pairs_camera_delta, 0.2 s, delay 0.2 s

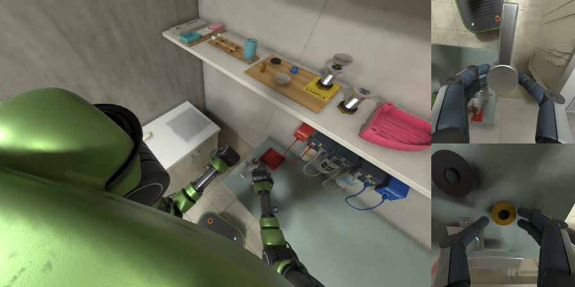R 262 250 948, -3 56 83, -58 66 -47, 48, tips 0 -33 145, 12 32 147, -12 32 147. L 18 138 841, 4 57 82, -68 -59 44, 41, tips 0 30 145, 12 -29 146, -12 -27 146. Base. Camera 976, 0 -53 -85

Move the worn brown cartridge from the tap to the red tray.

R: position x=+2 y=-83 z=-59 rotation rx=-0.1 ry=+0.0 rz=+0.0 grip=+8 thumb thumb_x=+0 thumb_y=-4 thumb_z=+0 index index_x=+0 index_y=+5 index_z=+0 middle middle_x=+0 middle_y=+4 middle_z=+0 | L: position x=+0 y=+0 z=+0 rotation rx=+0.0 ry=-0.1 rz=+0.0 grip=-15 thumb thumb_x=+0 thumb_y=-25 thumb_z=-7 index index_x=+0 index_y=+23 index_z=-8 middle middle_x=+0 middle_y=+19 middle_z=-6 | base forward=+0 left=+0 turn_left=+0.0
